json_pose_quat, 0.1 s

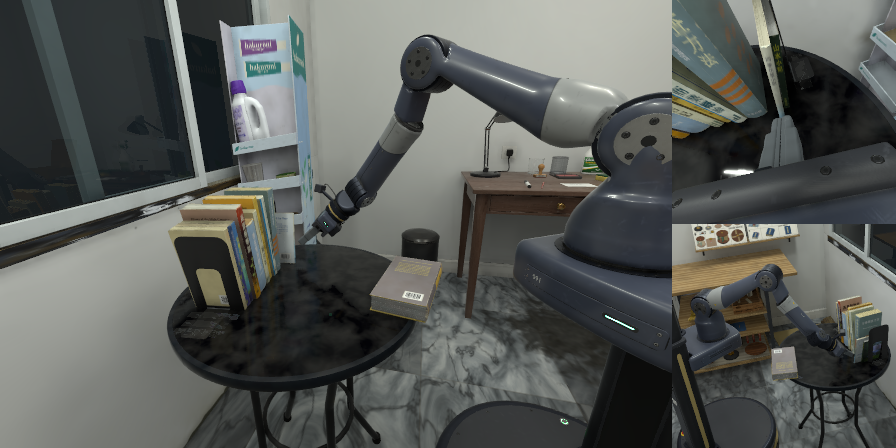R 475 -529 71, 70 -31 -65, -41 -91 -1, 0. Base. Camera 589 306 390, -24 -92 -31, -96 26 -4
{"arm": {"position": [0.475, -0.529, 0.071], "rotation": [0.086, 0.886, -0.193, 0.412], "gripper": 0.000}, "base": [0.000, 0.000, 0.000]}

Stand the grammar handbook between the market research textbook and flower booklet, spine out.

{"arm": {"position": [0.481, -0.532, 0.071]}}
